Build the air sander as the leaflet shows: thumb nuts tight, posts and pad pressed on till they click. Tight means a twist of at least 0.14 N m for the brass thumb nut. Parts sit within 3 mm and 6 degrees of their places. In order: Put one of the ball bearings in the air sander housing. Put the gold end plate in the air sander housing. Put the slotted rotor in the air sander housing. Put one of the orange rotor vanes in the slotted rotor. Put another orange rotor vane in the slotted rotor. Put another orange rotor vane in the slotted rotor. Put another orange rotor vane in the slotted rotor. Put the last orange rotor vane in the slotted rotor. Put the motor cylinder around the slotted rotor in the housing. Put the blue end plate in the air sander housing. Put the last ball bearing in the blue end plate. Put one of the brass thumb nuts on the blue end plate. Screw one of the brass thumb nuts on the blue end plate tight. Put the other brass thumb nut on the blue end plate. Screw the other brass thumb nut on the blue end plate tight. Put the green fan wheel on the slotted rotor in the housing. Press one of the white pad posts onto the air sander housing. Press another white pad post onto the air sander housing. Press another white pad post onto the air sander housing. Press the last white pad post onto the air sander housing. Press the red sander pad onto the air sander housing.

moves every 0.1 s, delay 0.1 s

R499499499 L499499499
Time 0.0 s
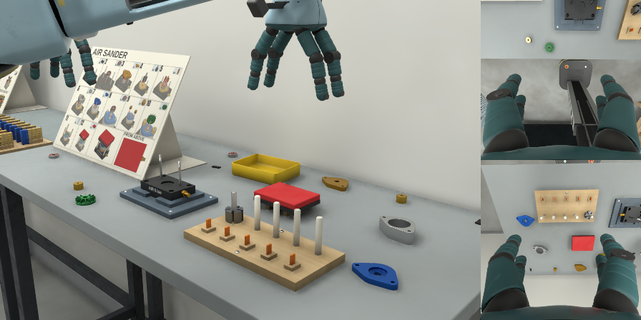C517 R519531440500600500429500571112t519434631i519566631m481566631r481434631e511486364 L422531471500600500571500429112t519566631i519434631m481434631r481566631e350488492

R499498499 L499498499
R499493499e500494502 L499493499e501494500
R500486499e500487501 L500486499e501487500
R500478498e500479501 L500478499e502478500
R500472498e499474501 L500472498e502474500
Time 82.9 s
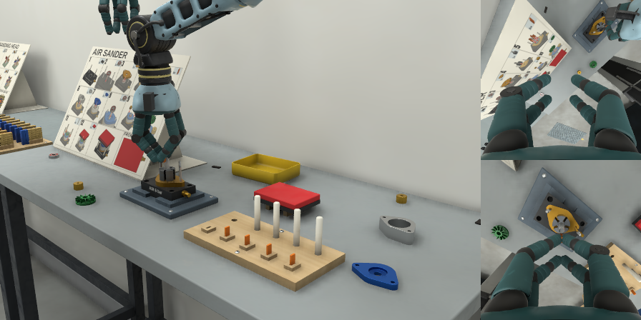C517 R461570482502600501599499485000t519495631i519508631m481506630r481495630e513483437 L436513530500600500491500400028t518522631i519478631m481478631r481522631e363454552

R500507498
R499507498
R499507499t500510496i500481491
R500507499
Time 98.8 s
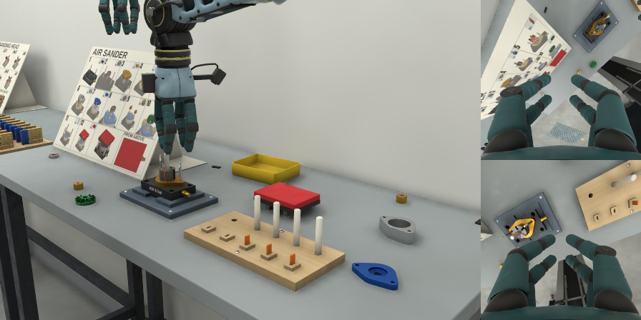C517 R475560461499600501541501409014t519485631i519515631m481515631r481485631e523481406 L436513530500600500491500400028t518522631i519478631m481478631r481522631e363453552

R546507429498479500500
R544509431499480500500
R542513435499482500500
R536521444499485499500
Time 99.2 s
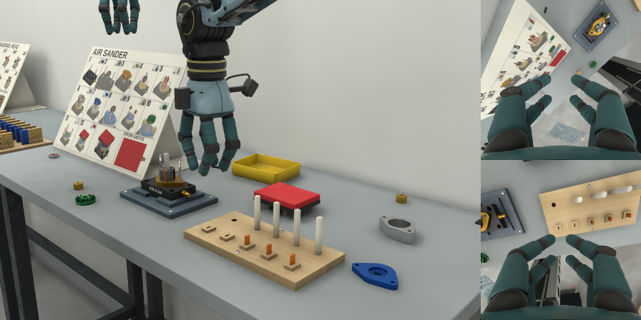C517 R490563439499600501561501420014t519485631i519515631m481515631r481485631e521473378 L436513530500600500491500400028t518522631i519478631m481478631r481522631e363453552

R528530456499488499500
R519535470499491499500
R511535483499494499500
R505530491499496499500
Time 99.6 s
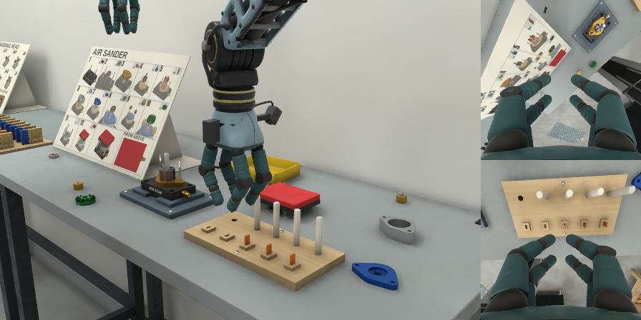C517 R498574427499600500569500428014t519485631i519515631m481515631r481485631e517473369 L436513530500600500491500400028t518522631i519478631m481478631r481522631e363453552

R501522497e505507512
R499514498e504504509
Re503501506
hold
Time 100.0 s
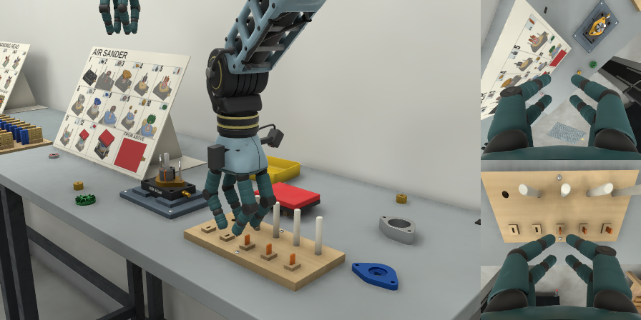C517 R498580426500600499571500429014t519485631i519515631m481515631r481485631e519475372 L436513530500600500491500400028t518522631i519478631m481478631r481522631e363453552

hold
hold
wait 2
R499499501
hold
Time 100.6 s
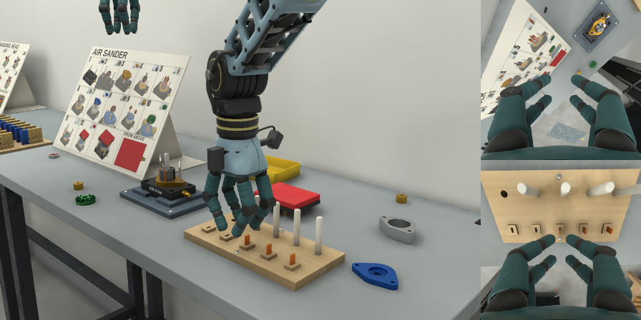C517 R498580426500600499571500429014t519485631i519515631m481515631r481485631e519474373 L436513530500600500491500400028t518522631i519478631m481478631r481522631e363453552

hold
hold
R499500500
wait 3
R500508499501496500500
R500516499501493500500e500509504
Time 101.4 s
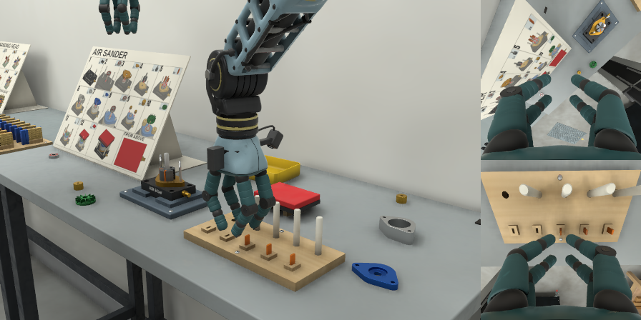C517 R498580427500600499571500429014t519485631i519515631m481515631r481485631e519475373 L436513530500600500491500400028t518522631i519478631m481478631r481522631e363453552

R500520499e500512506
R500517499
R499511500
hold
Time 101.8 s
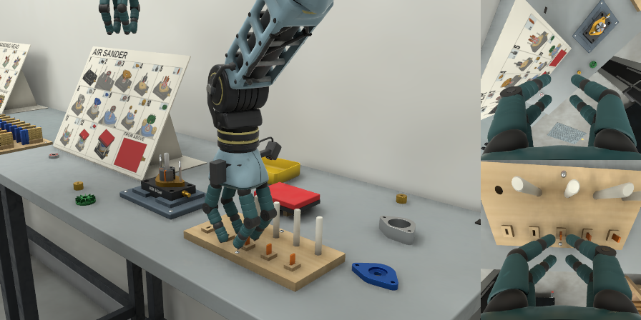C517 R498586427500600500575500434014t519485631i519515631m481515631r481485631e519478375 L436513530500600500491500400028t518522631i519478631m481478631r481522631e363453552

hold
Rt500505500i500496500m500495500r500505500
hold
Rt500505500i500496500m500495500r500505500
